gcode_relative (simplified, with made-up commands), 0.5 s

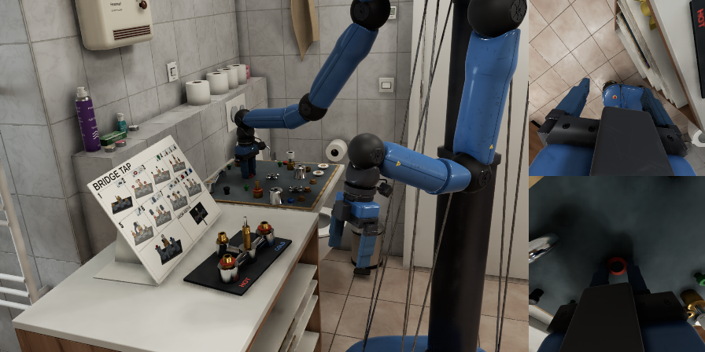R 309 -678 896, 0 0 -100, -88 -48 0, 35. L 464 215 1027, 20 0 -98, 0 -100 0, 94. Base. Camera 1003 980 1564, -39 -85 -36, -90 44 -7

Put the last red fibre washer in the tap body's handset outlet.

T1 G91 G1 X8.0 Y13.2 Z26.3 A-0.1 B0.0 C1.5 S29.8
